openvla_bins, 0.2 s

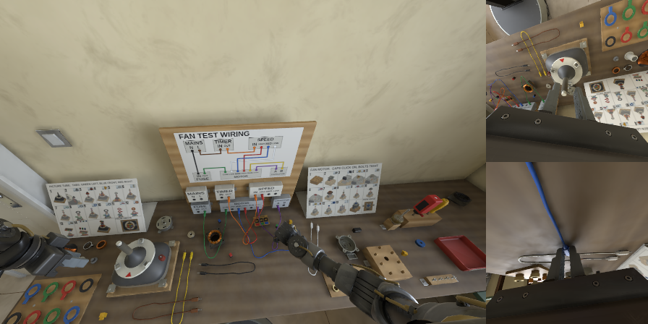R 300 427 794, 58 61 54, 0 -67 75, 11. L -469 277 459, 9 61 79, -91 -27 31, 28. Base. Camera 864, 0 -75 -67

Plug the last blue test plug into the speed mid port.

127 120 122 126 116 120 0 128 128 128 128 128 128 64 128 128 128
